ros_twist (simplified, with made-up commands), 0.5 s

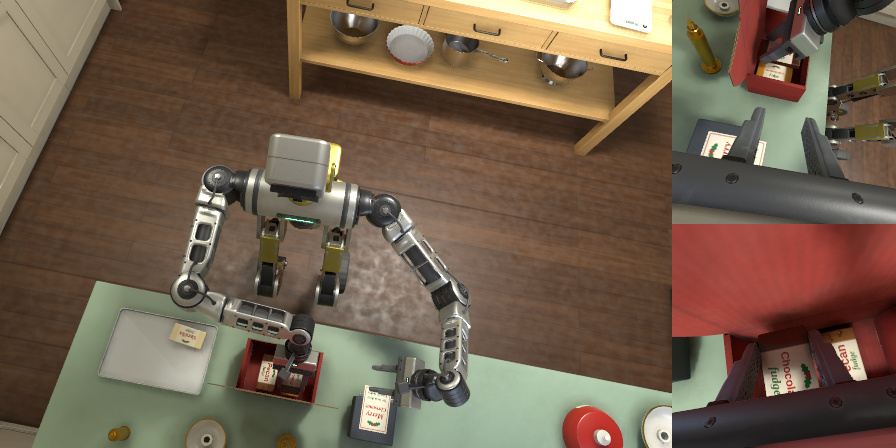R 519 47 106, 60 -3 -80, -4 -100 1, 52. L 481 257 242, -3 -70 -71, -100 4 0, 40. Base. Camera 561 74 1428, -37 2 -93, -13 99 8

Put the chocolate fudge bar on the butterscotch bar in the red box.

right_twist: {linear: {x: 0.009, y: -0.001, z: -0.124}, angular: {x: 0.00, y: 0.00, z: 0.00}}
right_gripper: {position: 0.049}
left_twist: {linear: {x: 0.000, y: 0.000, z: 0.000}, angular: {x: 0.00, y: 0.00, z: 0.00}}
left_gripper: {position: 0.040}
cmd_vel: {linear: {x: 0.000, y: 0.000}, angular: {z: 0.000}}
